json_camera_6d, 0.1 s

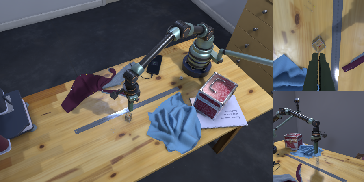R -29 84 1080, -3 61 79, -37 -74 56, 3. Camera 1771, 3 -61 -79
{"arm": {"position": [-0.029, 0.084, 1.080], "rotation": [-0.930, 0.274, -0.243, -0.365, -0.742, 0.562], "gripper": 0.003}}

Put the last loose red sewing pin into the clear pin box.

{"arm": {"position": [-0.029, 0.084, 1.081], "rotation": [-0.929, 0.279, -0.242, -0.368, -0.740, 0.563], "gripper": 0.004}}
